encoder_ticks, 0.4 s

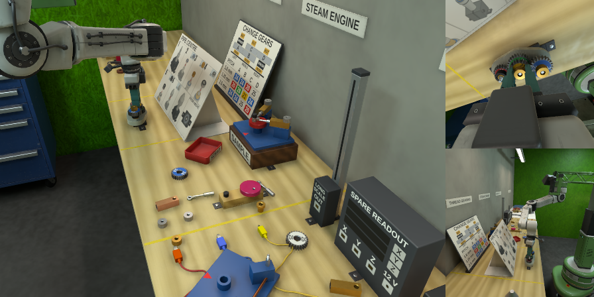R joints -31 78 -101 55 -94 74 -78, 603 537 77, 0 0 -100, -24 -97 0, 24. Torso joints 529. Base. Camera 477 -788 683, 29 79 -54, 94 -34 0
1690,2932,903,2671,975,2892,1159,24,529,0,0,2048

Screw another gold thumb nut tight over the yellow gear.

1691,2923,924,2669,957,2905,1747,14,527,0,0,2048
